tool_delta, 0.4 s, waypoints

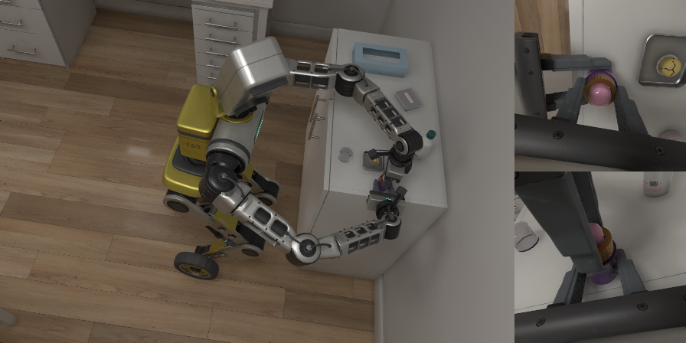R 509 1274 725, 16 39 91, 98 1 -17, 38. L 508 1234 727, 0 100 0, 29 0 96, 38. Base. Camera 1289, 6 86 51, 100 -7 0

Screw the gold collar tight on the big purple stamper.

R500500500500500499463 L500500500500500541462 B500500500
